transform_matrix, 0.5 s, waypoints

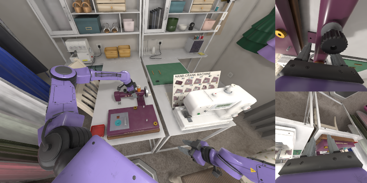R 363 -115 121, 16 56 -81, -96 28 0, 40. L 555 335 121, 22 -27 -94, 77 64 0, 63. Base. Camera 118 42 720, 58 35 -74, 52 -85 0
right matrix: -0.225 -0.960 0.164 0.363 -0.777 0.279 0.565 -0.115 -0.588 0.000 -0.809 0.121; gripper: 0.040
left matrix: -0.598 0.771 0.218 0.555 0.723 0.636 -0.268 0.335 -0.345 -0.003 -0.938 0.121; gripper: 0.063
base: 0.000 0.000 0.000

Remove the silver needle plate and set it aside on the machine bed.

right matrix: -0.225 -0.960 0.164 0.363 -0.776 0.279 0.566 -0.115 -0.590 0.000 -0.808 0.121
left matrix: -0.729 0.648 0.222 0.530 0.608 0.761 -0.225 0.328 -0.315 -0.029 -0.949 0.183; gripper: 0.058
